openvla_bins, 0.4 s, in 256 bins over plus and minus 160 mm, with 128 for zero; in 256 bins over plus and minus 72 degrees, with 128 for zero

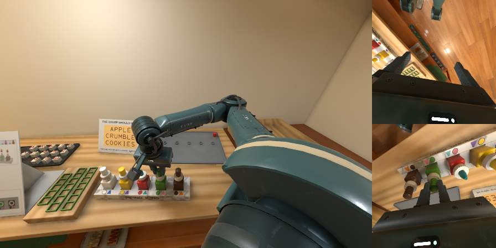R -99 173 459, 2 75 66, -99 -7 11, 20. L -318 207 111, 0 85 52, -67 39 -63, 110. Base. Head -48 31. Camera 514, 0 -85 -52

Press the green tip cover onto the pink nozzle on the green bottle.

128 124 126 128 128 128 0 128 128 128 128 128 128 255 128 128 128 128 128
